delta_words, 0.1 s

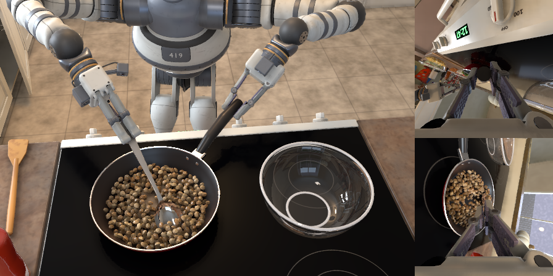R -164 642 642, 58 52 -63, 27 -85 -46, 2. L 65 700 787, -62 58 -53, 78 34 -53, 25. Camera 781, 0 71 70, 100 0 0

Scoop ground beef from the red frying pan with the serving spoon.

R left 3 down 14 away 5 tipnear 4 tipright 2 close 2 L right 0 tipaway 0 close 25
